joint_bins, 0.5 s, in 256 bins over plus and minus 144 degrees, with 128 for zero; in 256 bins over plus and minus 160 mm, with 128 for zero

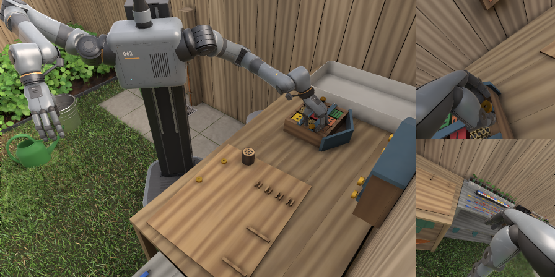R joints 51 126 -34 143 108 -46 28, 451 -260 353, 0 1 -100, 94 34 0, 96, tips 17 -13 122, 29 106 123, 6 107 125, -18 107 121. L joints -43 37 40 117 37 -65 34, 251 665 99, 1 -2 -100, -61 -79 1, 33, tips 17 -22 123, 26 -71 124, 6 -72 125, -13 -41 67. Torso joints 662. Base. Camera 1196 232 946, -73 -1 -68, 3 100 -5

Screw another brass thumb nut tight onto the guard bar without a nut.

128 128 128 128 128 128 128 255 128 128 128 128 128 128 128 128 128 128 128 128 146 128 120 120 105 94 172 87 128 128 128 128 128 128 128 128 128 128 128 128 128 128 128 128
